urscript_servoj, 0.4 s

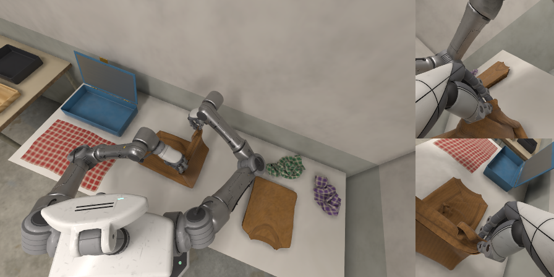R joints 51 54 -27 112 84 -100 -9, 597 -262 1063, -13 -29 -95, 37 88 -31, 0, tips 18 45 133, 26 61 135, 7 62 136, -11 55 131. L joints 54 18 -49 128 79 -70 -9, 364 -164 1053, -12 -29 -95, 37 88 -31, 0, tips 18 -45 133, 25 -61 136, 6 -62 135, -12 -56 132. Torso joints 755. Base. Camera 42 -168 1982, 47 -13 -87, -3 -99 14
servoj([0.8867, 0.9394, -0.4749, 1.9518, 1.4689, -1.7378, -0.1647]) # right
rq_move(255) # right
set_thumb([0.018, 0.045, 0.133]) # right
set_index([0.026, 0.061, 0.135]) # right
set_middle([0.007, 0.062, 0.136]) # right
set_ring([-0.011, 0.055, 0.131]) # right
servoj([0.9376, 0.3167, -0.8537, 2.2350, 1.3853, -1.2164, -0.1552]) # left
rq_move(255) # left
set_thumb([0.018, -0.045, 0.133]) # left
set_index([0.025, -0.061, 0.136]) # left
set_middle([0.006, -0.062, 0.135]) # left
set_ring([-0.012, -0.056, 0.132]) # left
set_torso([0.755])
set_base([0.000, 0.000, 0.0000])

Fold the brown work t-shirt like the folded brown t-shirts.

servoj([0.9466, 0.8116, -0.6161, 1.8643, 1.3464, -1.7365, -0.1320]) # right
set_thumb([0.019, 0.060, 0.126]) # right
set_index([0.023, 0.050, 0.131]) # right
set_middle([0.006, 0.055, 0.133]) # right
servoj([0.8087, 0.4326, -0.8092, 2.2328, 1.4833, -1.1677, -0.3518]) # left
set_thumb([0.019, -0.060, 0.127]) # left
set_index([0.023, -0.050, 0.131]) # left
set_middle([0.006, -0.055, 0.132]) # left
set_ring([-0.011, -0.056, 0.131]) # left
set_base([0.000, 0.000, -0.0001])
